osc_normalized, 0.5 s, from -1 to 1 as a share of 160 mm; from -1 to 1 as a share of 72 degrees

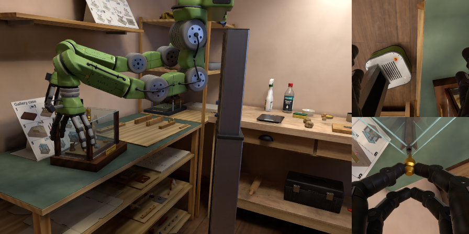R 667 173 1097, 25 18 -95, -59 81 0, 8, tips 19 -13 146, 18 11 146, -18 5 145, -18 -6 145. L 440 450 1045, 0 0 -100, 92 -39 0, 126, tips 18 74 147, 18 -74 147, -18 -74 147, -18 74 147. Base. Camera 0 1332 1356, 10 -97 -23, -99 -11 4

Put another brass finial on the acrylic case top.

[0.000, -0.011, -0.072, -0.006, -0.014, 0.000, 1.00, 0.000, 0.000, 0.000, 0.000, 0.000, 0.000, 0.000, 0.000, 0.000, 0.000, 0.000, 0.000, 0.000, 0.000, 0.000, 0.000, 0.000, 0.000, -1.00, 0.000, 0.000, 0.000, 0.000, 0.000, 0.000, 0.000, 0.000, 0.000, 0.000, 0.000, 0.000, 0.000, 0.000, 0.000]
